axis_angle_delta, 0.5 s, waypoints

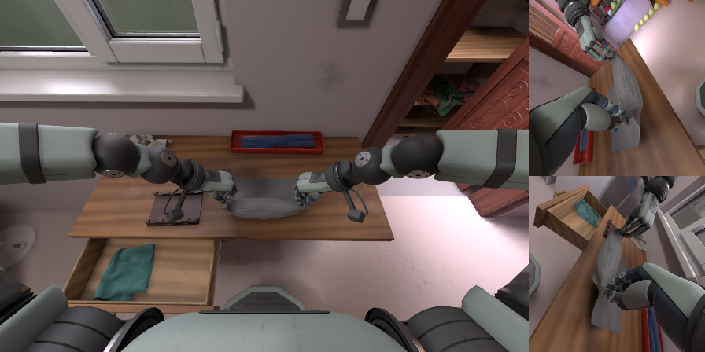R 376 -107 937, -1 0 -100, 35 94 -1, 0, tips 13 39 103, 21 46 106, 4 47 106, -11 40 102. L 379 104 937, 0 1 -100, -34 94 1, 0, tips 13 -34 106, 18 -45 106, 5 -46 107, -11 -38 102. Base. Head 0 55. Camera 126 0 1413, 57 0 -82, 0 -100 0

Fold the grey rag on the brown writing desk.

right position: -1.6 0.0 -1.3; rotation: -0.43 0.90 0.07 0.1; thumb: 0.3 2.2 -1.2; index: -0.5 -1.7 -0.8; middle: 0.0 -0.9 -0.5; ring: 0.0 0.0 0.0
left position: -1.5 0.1 -1.4; rotation: 0.05 1.00 0.08 0.1; thumb: 0.4 -3.2 -1.6; index: -0.3 2.0 -0.9; middle: -0.1 1.2 -0.6; ring: 0.0 0.0 0.0
base: 0.0 0.0 0.0
